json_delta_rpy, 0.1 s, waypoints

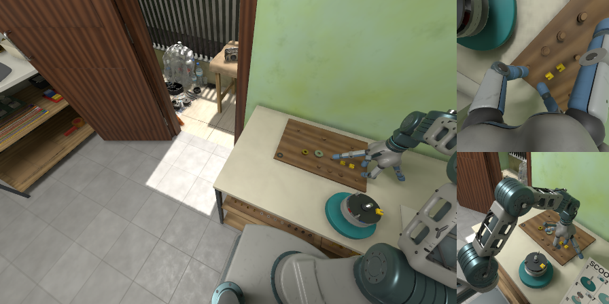R 560 -181 898, -1 -1 -100, 100 0 -1, 30, tips 0 -24 157, 124 0 138, 0 25 157, -124 0 138. Base. Camera 5 193 1543, 51 23 -83, 41 -91 0

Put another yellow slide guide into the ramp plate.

{"arm": {"position": {"x": 29.2, "y": 6.2, "z": -11.4}, "rotation": {"roll": -1.5, "pitch": -0.6, "yaw": 2.1}, "thumb": {"thumb_x": 0.0, "thumb_y": -0.1, "thumb_z": 0.0}, "index": {"index_x": 0.2, "index_y": 0.0, "index_z": -0.4}, "middle": {"middle_x": 0.0, "middle_y": 0.1, "middle_z": 0.0}, "ring": {"ring_x": -0.3, "ring_y": 0.0, "ring_z": -0.3}}}
